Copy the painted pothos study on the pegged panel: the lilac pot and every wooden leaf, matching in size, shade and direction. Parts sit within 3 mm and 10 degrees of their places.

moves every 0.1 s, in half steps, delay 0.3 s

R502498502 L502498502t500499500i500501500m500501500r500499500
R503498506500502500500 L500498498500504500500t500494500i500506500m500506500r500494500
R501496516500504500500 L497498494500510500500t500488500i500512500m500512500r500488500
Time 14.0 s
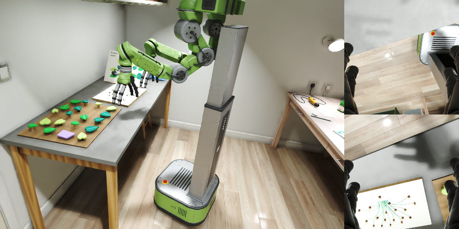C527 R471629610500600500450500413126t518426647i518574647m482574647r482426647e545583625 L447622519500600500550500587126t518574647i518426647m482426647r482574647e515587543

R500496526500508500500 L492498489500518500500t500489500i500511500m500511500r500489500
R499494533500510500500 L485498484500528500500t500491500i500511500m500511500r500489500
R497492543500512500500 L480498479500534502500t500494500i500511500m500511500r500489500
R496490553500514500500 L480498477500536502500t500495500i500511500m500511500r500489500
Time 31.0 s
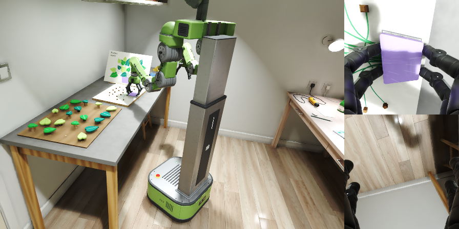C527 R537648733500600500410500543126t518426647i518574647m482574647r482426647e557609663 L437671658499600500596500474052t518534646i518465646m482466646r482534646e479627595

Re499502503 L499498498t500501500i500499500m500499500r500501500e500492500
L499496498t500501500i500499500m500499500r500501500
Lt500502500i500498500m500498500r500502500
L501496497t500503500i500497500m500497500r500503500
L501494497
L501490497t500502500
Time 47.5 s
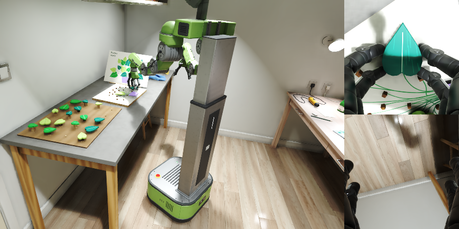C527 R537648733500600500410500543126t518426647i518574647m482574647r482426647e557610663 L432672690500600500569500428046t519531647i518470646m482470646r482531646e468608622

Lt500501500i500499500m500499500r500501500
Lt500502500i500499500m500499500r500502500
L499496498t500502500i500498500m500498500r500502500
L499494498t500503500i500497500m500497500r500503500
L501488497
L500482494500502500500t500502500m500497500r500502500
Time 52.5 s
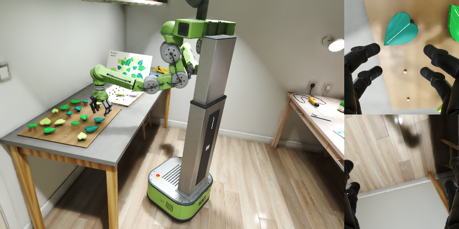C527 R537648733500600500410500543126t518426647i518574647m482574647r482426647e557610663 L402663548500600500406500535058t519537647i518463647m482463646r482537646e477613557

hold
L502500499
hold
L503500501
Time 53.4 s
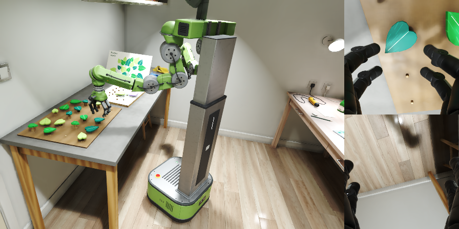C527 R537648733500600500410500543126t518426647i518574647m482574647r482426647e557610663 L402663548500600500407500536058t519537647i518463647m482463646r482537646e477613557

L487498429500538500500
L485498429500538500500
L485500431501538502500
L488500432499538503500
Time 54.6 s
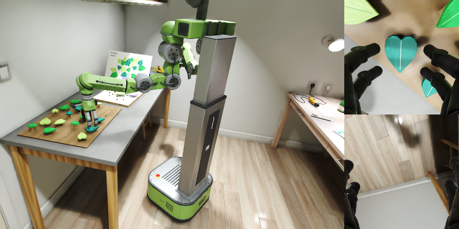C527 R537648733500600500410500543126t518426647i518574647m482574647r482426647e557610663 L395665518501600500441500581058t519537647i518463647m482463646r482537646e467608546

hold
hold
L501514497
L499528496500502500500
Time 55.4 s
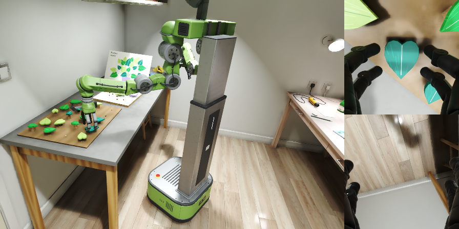C527 R537648733500600500410500543126t518426647i518574647m482574647r482426647e557610663 L395670518500600500442500581058t519537647i518463647m482463646r482537646e466610546

Lt500495500i500505500m500505500r500495500
L502500499t500496500i500505500m500505500r500495500
Lt500496499i500506498m500505499r500495499
hold
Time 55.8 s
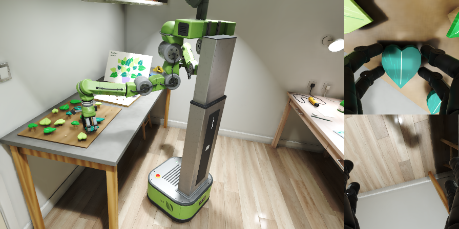C527 R537648733500600500410500543126t518426647i518574647m482574647r482426647e557610663 L395674518500600500442500581048t519532647i518468647m482468647r482532646e467612546

hold
Li500504499
L502490499i500504500
L503480501
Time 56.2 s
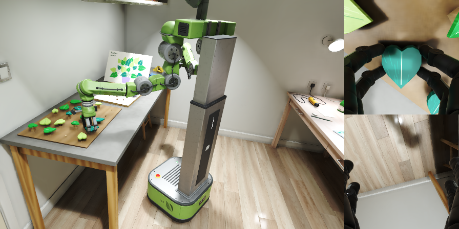C527 R537648733500600500410500543126t518426647i518574647m482574647r482426647e557610663 L395674518500600500442500581045t519531646i518469646m482469646r482531646e467612546

L502460506500498500500
L503446516500494500500
L503444541500482500500
L504456568500472500500
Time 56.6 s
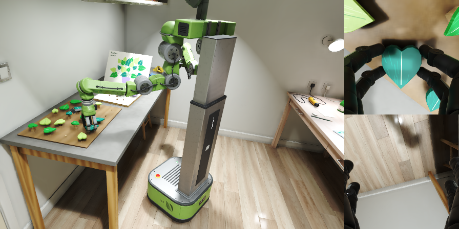C527 R537648733500600500410500543126t518426647i518574647m482574647r482426647e557610663 L395670518500600500441500581045t519531646i518469647m482469646r482531646e467610546

L503474585499466498500
L505488591501464497500
L503496592502462499500
L503500592502462499500
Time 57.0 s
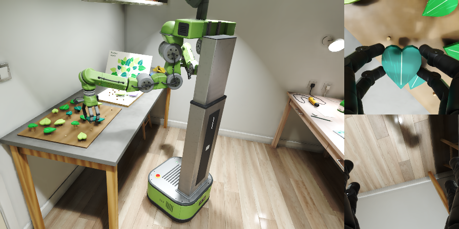C527 R537648733500600500410500543126t518426647i518574647m482574647r482426647e557610663 L395661531499600499428500569045t519531646i518469647m482469646r482531646e469608551

L505500591502464499500
L505500591502464499500
L503500592500462500500
L503498592502462499500
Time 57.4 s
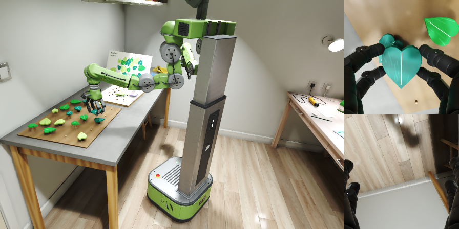C527 R537648733500600500410500543126t518426647i518574647m482574647r482426647e557610663 L396661551500600500412500547045t519531646i518469647m482469646r482531646e471611557

L503498592503464501500
L505500591502464499500
L505500591502462499500
L503498590501462502500
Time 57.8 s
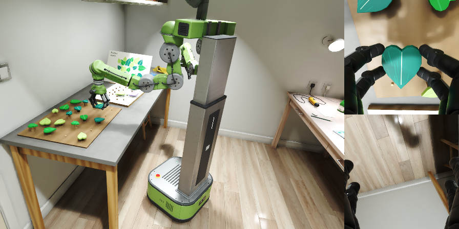C527 R537648733500600500410500543126t518426647i518574647m482574647r482426647e557610663 L396661570500600500402500521045t519531646i518469647m482469646r482531646e471614563

L503498590501462502500
L503498592502464499500
L505498591502464499500e480498536
L505498589502462499500e485494537
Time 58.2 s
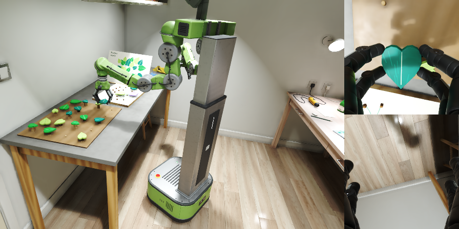C527 R537648733500600500410500543126t518426647i518574647m482574647r482426647e557610663 L397661590500600499400500493045t519531646i518469647m482469646r482531646e469616569

Re499498503 L503498590503462501500e482498540
L503498592503462501500
L505498591503462501500
L505498591502462499500
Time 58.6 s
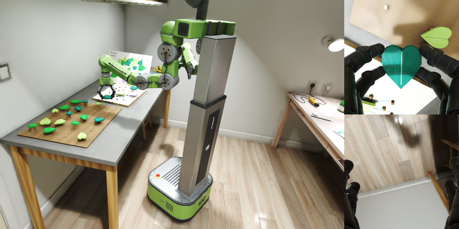C527 R537648733500600500410500543126t518426647i518574647m482574647r482426647e557610663 L397661610500600499406500466045t519531646i518469647m482469646r482531646e465615577

L503498590502464499500
L503498590501464502500
L503498590501462502500
L505498591503462501500
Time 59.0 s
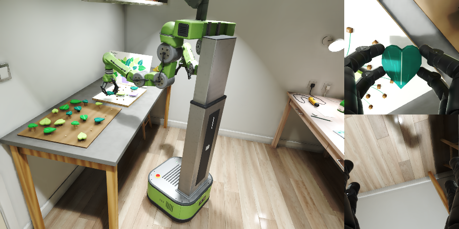C527 R537648733500600500410500543126t518426647i518574647m482574647r482426647e557610663 L398661630501600499419500441045t519531646i518469647m482469646r482531646e460614588

L503498592503462501500
L502500588503464501500
L502508582503466501500
L503520571503470501500
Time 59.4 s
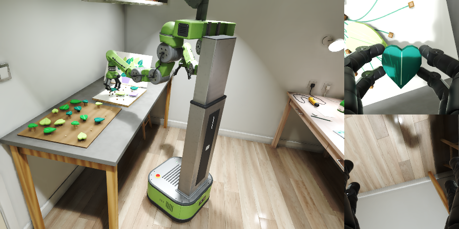C527 R537648733500600500410500543126t518426647i518574647m482574647r482426647e557610663 L398661650501600499438500421045t519531646i518469647m482469646r482531646e455610600

L502526544503480501500
L500526519
L501516502503498501500
hold
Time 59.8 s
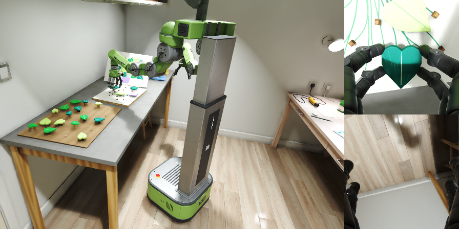C527 R537648733500600500410500543126t518426647i518574647m482574647r482426647e557610663 L399665665501600499456499410045t519531646i518469647m482469646r482531646e452605610

hold
hold
L499500498501500502500
hold
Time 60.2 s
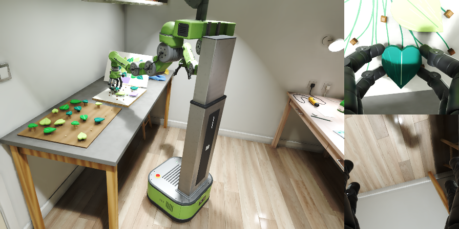C527 R537648733500600500410500543126t518426647i518574647m482574647r482426647e557610663 L399667666500600500457500410045t519531646i518469647m482469646r482531646e452606610

L501500496
L501504496
L501508496501500502500
L501508496
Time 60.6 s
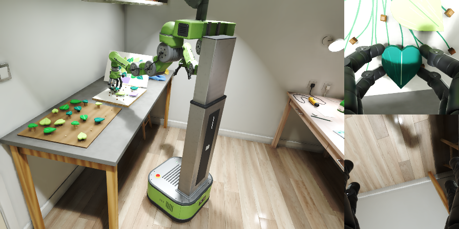C527 R537648733500600500410500543126t518426647i518574647m482574647r482426647e557610663 L398667666500600500457500410045t519531646i518469647m482469646r482531646e453606610

L501508497
L501510497
L501510497
L501512497
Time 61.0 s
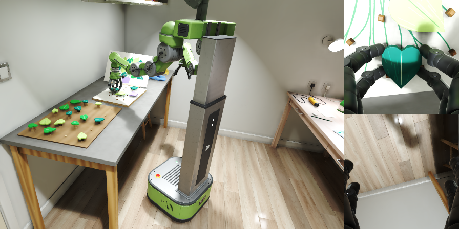C527 R537648733500600500410500543126t518426647i518574647m482574647r482426647e557610663 L398669666499600500457500410045t519531646i518469647m482469646r482531646e453607610

L501508497
hold
L501500497
hold
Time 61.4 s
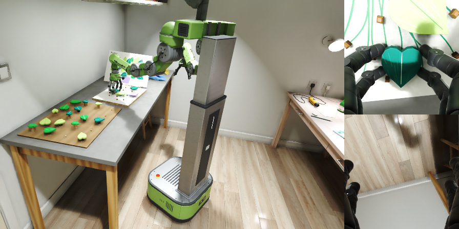C527 R537648733500600500410500543126t518426647i518574647m482574647r482426647e557610663 L398672666499600500457500410045t519530646i518469647m482469646r482531646e453607610

hold
L499498498t500499500i500502500m500502500r500498500
Lt500499500i500500501m500500501r500499500
L501496496t500501500i500499500m500499500r500501500
Lt500502500i500498500m500498500r500502500
Lt500503500i500498499m500498499r500503500
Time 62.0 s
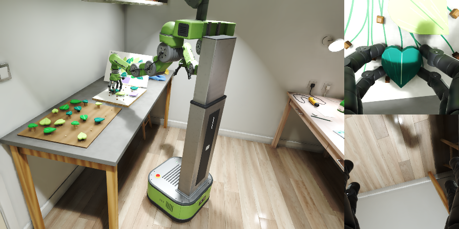C527 R537648733500600500410500543126t518426647i518574647m482574647r482426647e557610663 L398672666499600500457500410046t519531646i518469647m482469647r482531646e453607610

L501496497t500503500i500497500m500497500r500503500
L501488497m500498500
L501480496t500502500i500497500m500498500r500502500
L498472488500498500500t500503500m500497500r500503500
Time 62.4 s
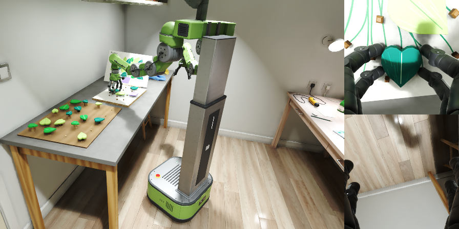C527 R537648733500600500410500543126t518426647i518574647m482574647r482426647e557610663 L398671665499600500457500410051t519534646i518466647m482466646r482534646e453608610

L494466475500494500500
L482470447500486500500i500499500
L473482420499480498500
L469490407499476498500
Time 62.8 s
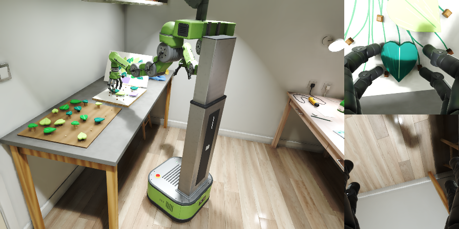C527 R537648733500600500410500543126t518426647i518574647m482574647r482426647e557610663 L397666663498600500459500409057t519537646i518464647m482464646r482536646e453608608

L467496401499474498500
L467500401499474498500
L467500401499474498500
L468498403500474500500
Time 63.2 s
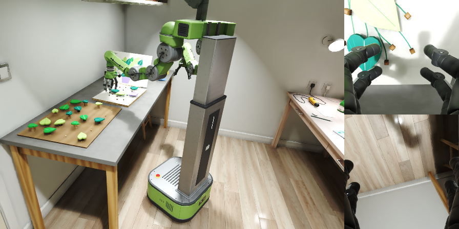C527 R537648733500600500410500543126t518426647i518574647m482574647r482426647e557610663 L391663645499600500475500403058t519537646i518463647m482463646r482537646e452612598

L468498403498474501500
L468500403497474499500
L468500405499474498500
L470500411500476500500
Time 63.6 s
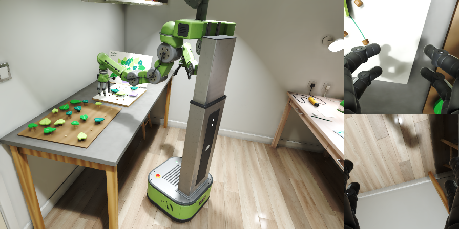C527 R537648733500600500410500543126t518426647i518574647m482574647r482426647e557610663 L384663625499600501494501400058t519537646i518463647m482463646r482537646e451616588

L474498422498480501500
L483498444498486501500
L491498467500492500500e494492487
L497498484500496500500
